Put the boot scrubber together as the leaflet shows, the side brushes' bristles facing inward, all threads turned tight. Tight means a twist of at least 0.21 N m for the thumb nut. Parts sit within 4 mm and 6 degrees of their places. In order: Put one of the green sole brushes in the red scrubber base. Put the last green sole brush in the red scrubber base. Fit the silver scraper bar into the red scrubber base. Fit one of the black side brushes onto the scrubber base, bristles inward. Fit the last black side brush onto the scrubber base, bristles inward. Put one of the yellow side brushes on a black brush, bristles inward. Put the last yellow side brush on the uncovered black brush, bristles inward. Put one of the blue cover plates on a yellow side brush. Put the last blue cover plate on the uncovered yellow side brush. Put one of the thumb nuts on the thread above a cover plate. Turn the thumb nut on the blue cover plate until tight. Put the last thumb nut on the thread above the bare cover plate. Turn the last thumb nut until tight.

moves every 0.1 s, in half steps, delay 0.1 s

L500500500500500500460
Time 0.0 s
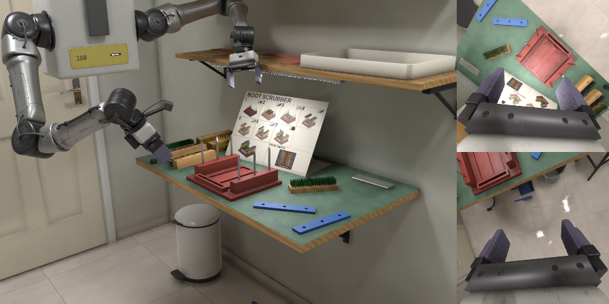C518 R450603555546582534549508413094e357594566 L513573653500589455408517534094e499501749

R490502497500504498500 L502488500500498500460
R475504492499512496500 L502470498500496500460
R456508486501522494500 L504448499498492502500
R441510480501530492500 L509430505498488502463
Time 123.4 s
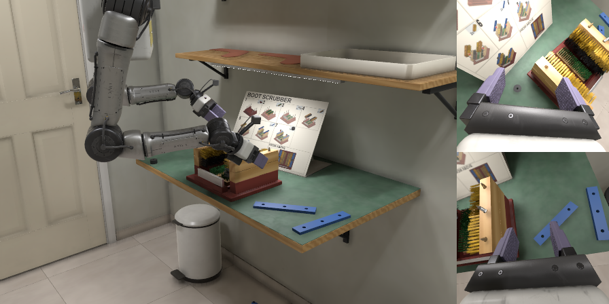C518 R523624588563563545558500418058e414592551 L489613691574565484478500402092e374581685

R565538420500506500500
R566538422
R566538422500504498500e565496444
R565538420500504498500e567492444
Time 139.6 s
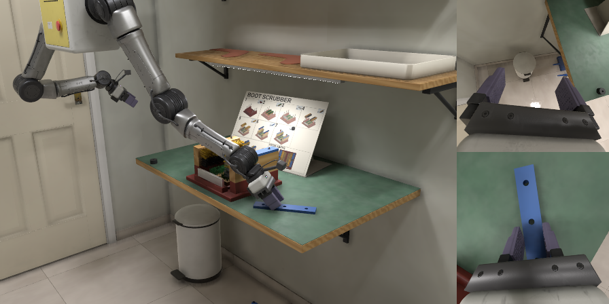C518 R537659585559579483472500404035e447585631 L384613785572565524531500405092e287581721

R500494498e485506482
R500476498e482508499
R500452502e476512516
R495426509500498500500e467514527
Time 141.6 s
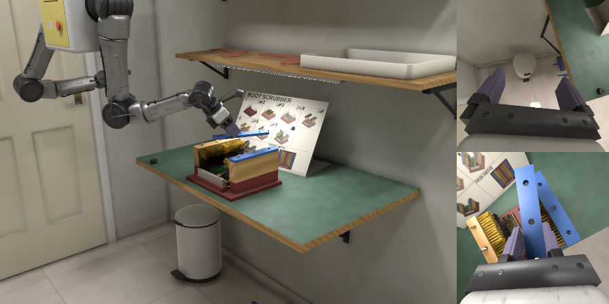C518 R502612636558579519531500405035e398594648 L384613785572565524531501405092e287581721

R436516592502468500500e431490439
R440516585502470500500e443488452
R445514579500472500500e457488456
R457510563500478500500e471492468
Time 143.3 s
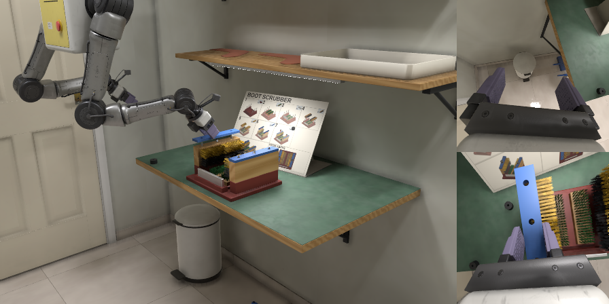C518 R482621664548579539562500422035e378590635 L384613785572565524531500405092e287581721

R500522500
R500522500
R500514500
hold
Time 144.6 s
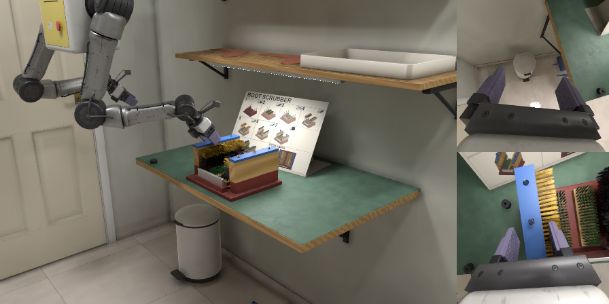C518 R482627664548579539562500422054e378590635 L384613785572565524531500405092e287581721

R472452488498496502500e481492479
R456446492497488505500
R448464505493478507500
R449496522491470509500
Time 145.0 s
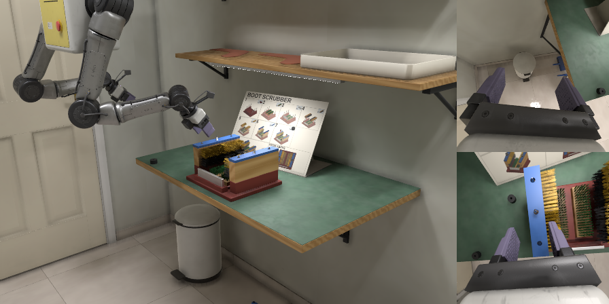C518 R475617662545580540566500425054e374589631 L384613785573565524531500405092e287581721

R450520533489464510500
R451528537489464510500
R453526535489464510500
R453526535487464510500e509498477
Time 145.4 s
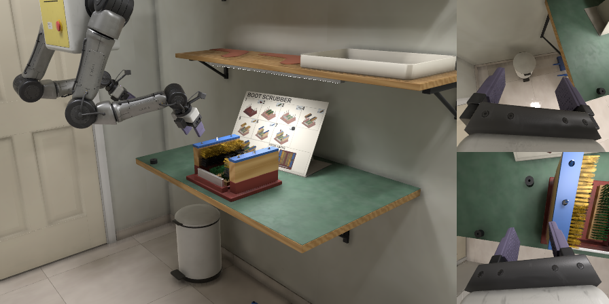C518 R465620668531585542581500442054e373587626 L384613785572565524531500405092e287581721

R452526533487464508500e509500477
R452526533487464506500e508500485
R452526533485464506500e508502489
R453524535484464504500
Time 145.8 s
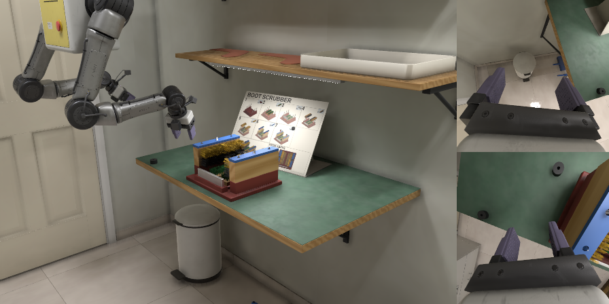C518 R455626675515591539594500465054e374587622 L384613785572565524531500405092e287581721

R454526535486464504500
R454526533486464504500
R454526531486464502500
R454524531486464500500
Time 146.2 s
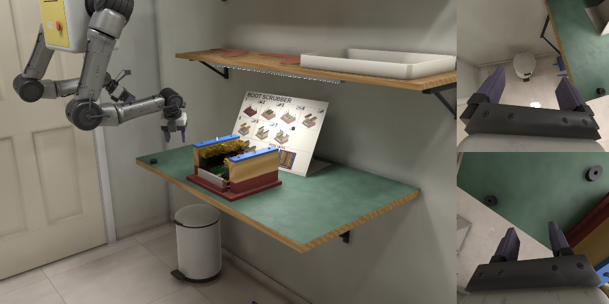C518 R444632683501595530600500494054e376588621 L384613785572565524531500405092e287581721

R454524533486464500500e516506500
R456524533484464498500e518506501
R458524532486466498500e515506506
R456524533485466496500e512506510
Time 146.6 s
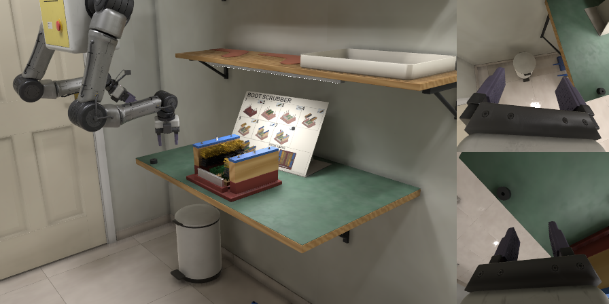C518 R434637690496598519598500521054e379589622 L384613785572565524531500405092e287581721

R454526533485464496500e514506512
R456524533487464496500e514506512
R460524530487466494500
R462522528487468494500
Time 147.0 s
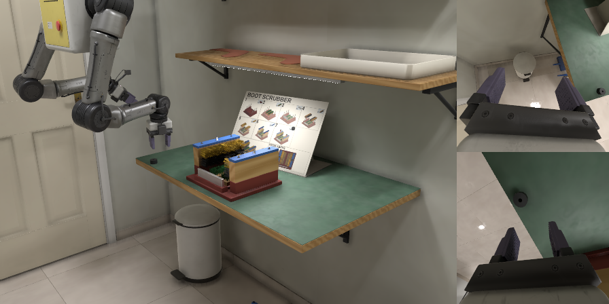C518 R425642697496600507589500545054e382590624 L384613785572565524531500405092e287581721

R465518525491472493500
R475514520493478495500
R486510512495486497500
R495504505
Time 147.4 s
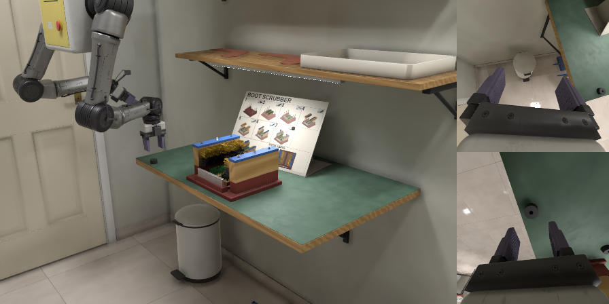C518 R418646701500600500579500561054e384591627 L383613785572565524531500405092e287581721

hold
hold
hold
R499520504
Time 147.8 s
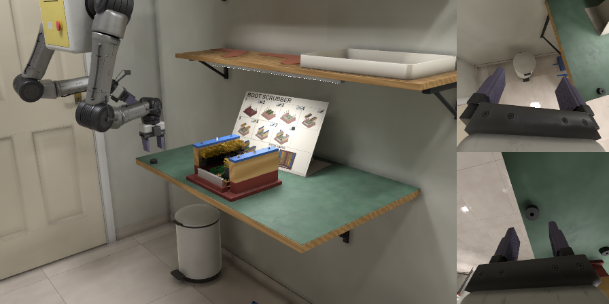C518 R418646702500600500578500562054e384591628 L384613785572565524531500405092e287581721

R497542507
R495556507
R493558507e512504510
R495550507
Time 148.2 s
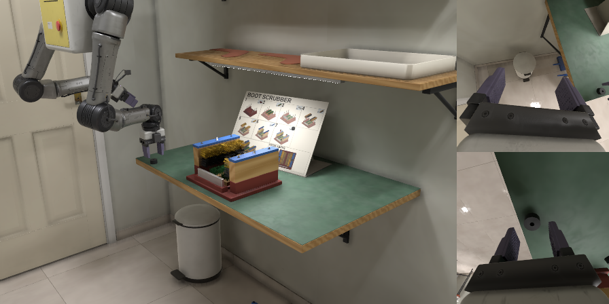C518 R417655703500600500578500562054e384591629 L384613785572565524531500405092e287581721

R497536505
R498518502
hold
hold
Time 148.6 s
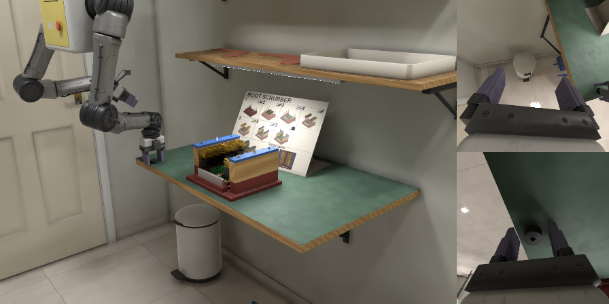C518 R416662704500600500578500562054e386592631 L384613785572565524531500405092e287581721

R500500500500500500466
hold
hold
hold
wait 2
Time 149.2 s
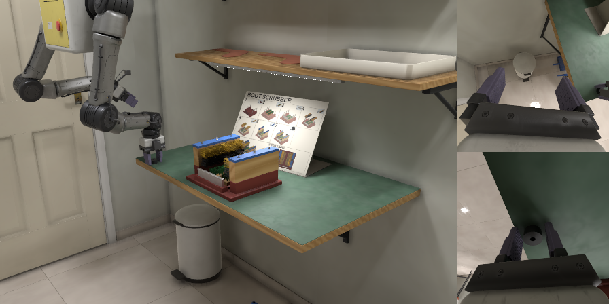C518 R416662704500600500578500562038e386592631 L384613785572565524531500405092e287581721

hold
hold
R500496500
R500478500
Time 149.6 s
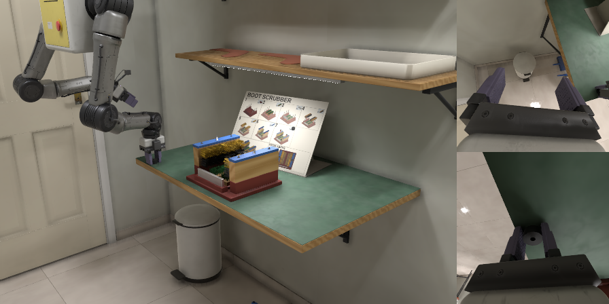C518 R416662704500600500578500562031e386592631 L384613785572565524531500405092e287581721

R502458500
R513436494500496500500
R526422486500490500500e513500476
R551430473500484500500e538504468
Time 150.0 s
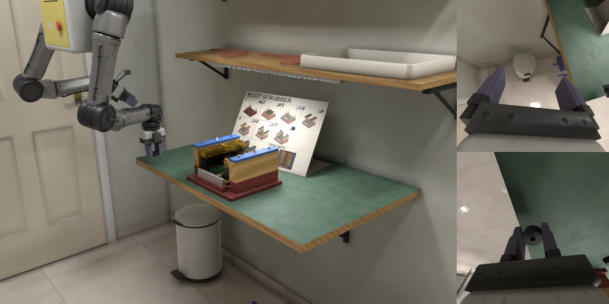C518 R418651703500600500577500564031e385592630 L383613785572565524531500405092e287581721

R573444461500478500500e557506463
R585452456498474500500
R585454456500472500500
R585458457500472500500
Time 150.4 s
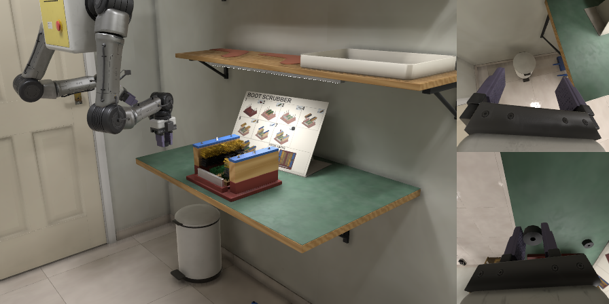C518 R433639695500600500566500575031e395592622 L384613785573565524531500405092e287581721

R585458456500472500500
R585456456500474500500e579492462
R583458456500474500500
R585462456498472500500
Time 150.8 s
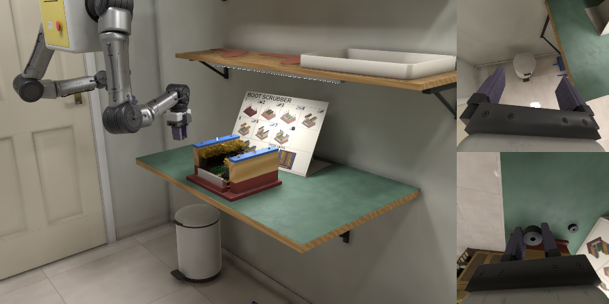C518 R448631687500600500551500586031e411592615 L384613785573565524531500405092e287581721

R587464455498472500500
R588470453500472500500
R588476451500472500500
R584484454500472500500
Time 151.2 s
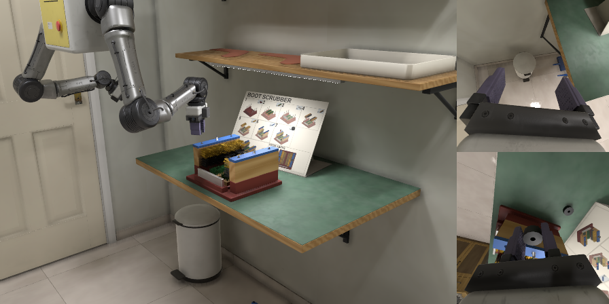C518 R469623676500600500530500595031e426587607 L384613785573565524531500405092e287581721

R579490460500474500500
R560496469500480500500
R541498478500488500500
R521500489500494498500
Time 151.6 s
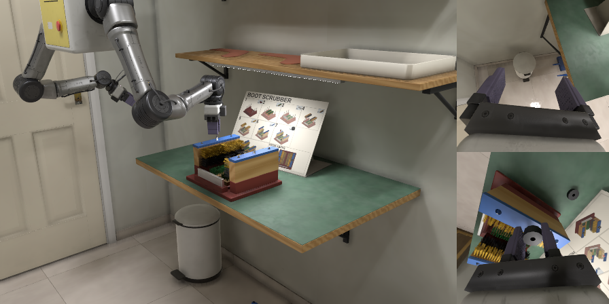C518 R484621668500600500513500599031e438582601 L384613785573565524531500405092e287581721

hold
hold
hold
hold
R498506498
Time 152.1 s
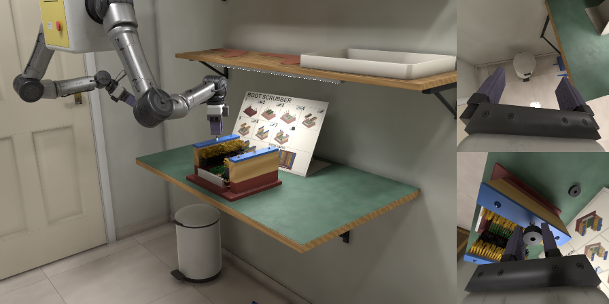C518 R486621668501600500512500599031e439581601 L384613785572565524531500405092e287581721

R496510499
R496512499
R500512500
R500512500
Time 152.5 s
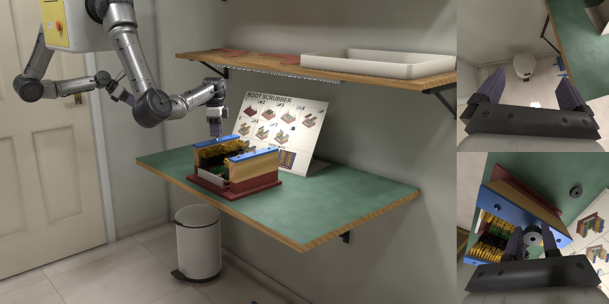C518 R485623667501600500512500599031e439581600 L384613785572565524531500405092e287581721

R500510500
R498510500
R500512500
R498514500
